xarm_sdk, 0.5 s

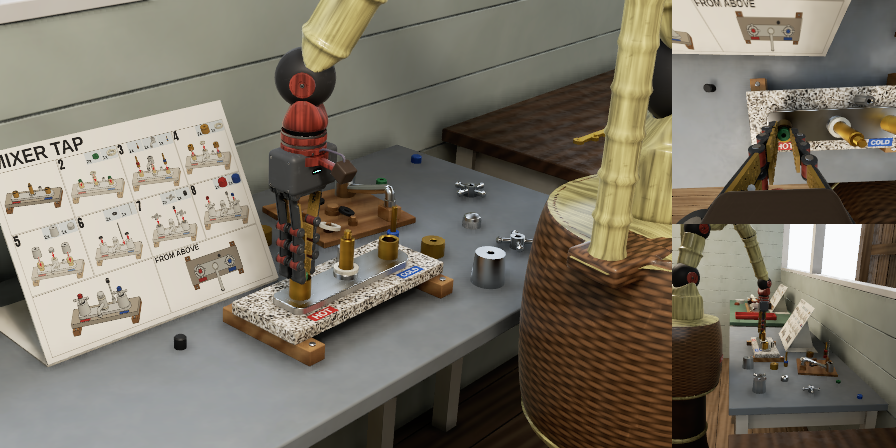R 364 377 108, -1 0 -100, 18 -98 0, 19. Base. Camera -809 1242 810, 72 -57 -40, -60 -80 4
arm.set_servo_cartesian([363.7, 376.7, 108.5, 179.9, 0.4, 10.4])
arm.set_gripper_position(121)
base.move(0.0, 0.0, 0.0)

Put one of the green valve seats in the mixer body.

arm.set_servo_cartesian([363.7, 376.7, 108.5, 179.8, 0.5, 10.4])
arm.set_gripper_position(193)
base.move(0.0, 0.2, 0.0)
